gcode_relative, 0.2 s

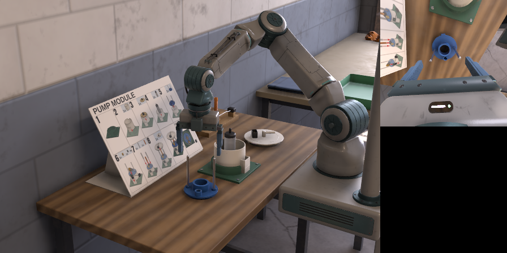R 404 288 148, 0 -1 -100, -94 -34 0, 109. Base. Camera -380 1515 808, 51 -77 -37, -83 -55 -1

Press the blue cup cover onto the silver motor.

G91 G1 X-0.3 Y-0.1 Z-2.6 A0.0 B0.0 C0.2 S108.5
